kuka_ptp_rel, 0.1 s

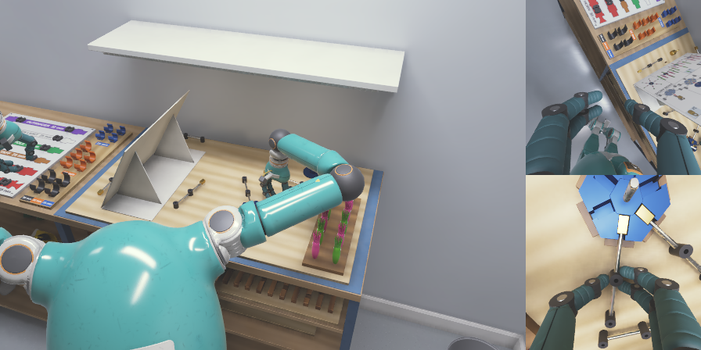R joints 129 114 -104 115 103 -79 -13, 415 -433 31, 4 5 -100, 78 62 6, 12, tips 0 -14 145, 12 17 146, -12 13 147. L joints 157 97 -68 121 -59 111 5, 358 270 327, 41 0 -91, 46 -87 20, 30, tips 0 24 146, 12 -23 147, -12 -23 147. Torso joints 370. Base. Camera -671 -166 975, 78 -16 -60, -20 -98 0

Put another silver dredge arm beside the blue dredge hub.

R: GRIP(20.5)
R: SET_middle({middle_x 0.0, middle_y 1.3, middle_z 0.0})
L: GRIP(30.7)
